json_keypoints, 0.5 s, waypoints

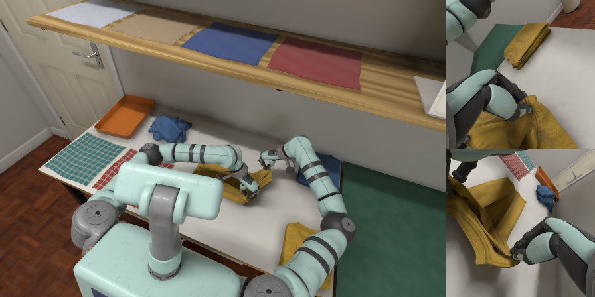R 620 -124 893, 4 -3 -100, 10 99 -3, 0, tips 9 34 104, 17 36 103, 3 45 105. L 474 -98 870, 0 -3 -100, 6 100 -3, 0, tips 12 -28 104, 18 -42 105, 3 -41 106. Base. Camera -2 -144 1641, 64 22 -74, 38 -92 5
{"right": {"points": [615.5, -119.8, 1012.7, 619.2, -133.5, 893.1, 621.2, -113.7, 892.6], "thumb": [9.2, 34.2, 104.4], "index": [17.2, 35.7, 103.0], "middle": [3.1, 44.6, 104.6]}, "left": {"points": [474.5, -93.9, 990.4, 474.8, -87.8, 870.1, 473.5, -107.9, 870.7], "thumb": [12.3, -28.4, 104.1], "index": [18.0, -41.6, 105.4], "middle": [3.3, -40.6, 105.6]}, "base": [0.0, 0.0, 0.000]}

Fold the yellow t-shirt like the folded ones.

{"right": {"points": [614.5, -70.8, 1041.3, 621.3, -85.7, 922.0, 623.5, -65.8, 921.3], "thumb": [18.7, 73.7, 78.6], "index": [14.8, 15.7, 89.5], "middle": [4.3, 30.5, 97.6]}, "left": {"points": [477.1, -51.9, 1011.9, 477.4, -51.2, 891.4, 476.2, -71.1, 893.0], "thumb": [18.2, -67.7, 81.0], "index": [13.9, -13.3, 87.2], "middle": [4.9, -25.8, 96.2]}, "base": [0.1, -0.1, 0.000]}
